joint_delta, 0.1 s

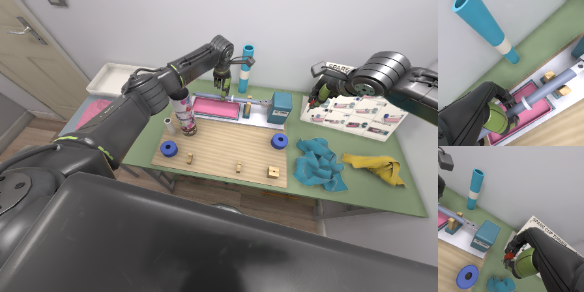R joints 87 52 -89 110 55 -68 66, 534 -199 994, 1 5 -100, 100 -2 1, 8, tips 15 36 124, 23 59 125, 6 60 124, -10 43 56, -22 41 51. L joints 69 13 -66 47 54 -79 34, 613 126 864, -42 -1 -91, -91 -6 42, 14, tips 15 -30 124, 24 -59 125, 6 -60 125, -10 -43 56, -22 -42 51. Torso joints 450. Base. Head 14 62. Camera 87 15 1399, 46 12 -88, 25 -97 0

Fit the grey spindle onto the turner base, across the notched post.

R500500500500500500500492t500511496i499494498m500494498r500500500l500500500 L500496500498499500502486t502479493i498511496m499510496r500500500l500500500 B500500500 E500499
